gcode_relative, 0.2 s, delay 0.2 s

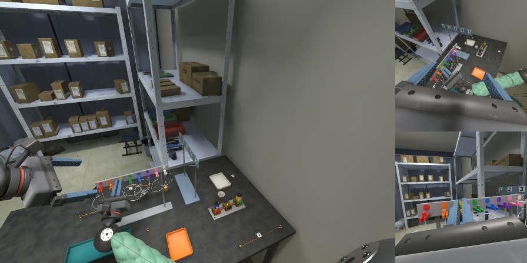R 776 6 305, 89 -34 31, -40 -90 16, 7. L 595 73 522, 38 -72 -58, -92 -26 -29, 110. Camera 142 -39 860, 77 -42 -48, -48 -88 1

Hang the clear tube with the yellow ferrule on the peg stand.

T1 G91 G1 X-0.7 Y-0.1 Z-0.3 A0.0 B0.0 C0.0 S19.0
